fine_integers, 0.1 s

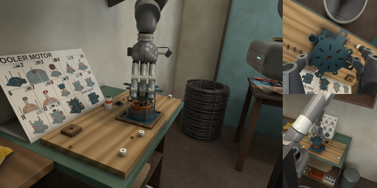R 510 -35 159, -1 0 -100, -30 95 0, 99, tips 0 -64 176, 30 94 176, 0 59 178, -30 98 175. Camera 305 635 379, 28 -90 -34, -95 -32 6
51010,-3531,15851,4792,-30997,-15,9917,0,-6382,17561,3034,9407,17597,0,5865,17803,-3034,9767,17549

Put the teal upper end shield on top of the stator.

51031,-3604,13953,4794,-31026,11,8453,0,-5084,17578,3034,9414,17590,0,3824,17697,-3034,9782,17540
